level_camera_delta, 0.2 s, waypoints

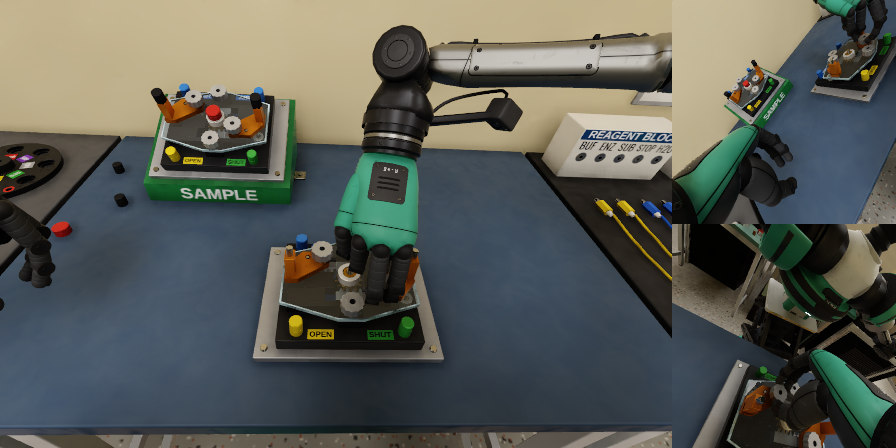R 69 299 229, 0 100 -3, -18 -3 -98, 19, tips 15 30 124, 24 65 125, 6 64 125, -10 42 57, -21 40 52. L -287 269 183, 0 100 0, -41 0 -91, 21, tips 15 -28 125, 24 -65 126, 6 -64 126, -10 -40 66, -22 -39 60. Base. Head -16 32. Camera 378, 4 69 73, 100 -6 0

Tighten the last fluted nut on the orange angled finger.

R501500499500500500486t500503500i500499500m500499500r500500501l500500501 L501501500500501500501t500501500r500500499l500500500 B500500499 E499500
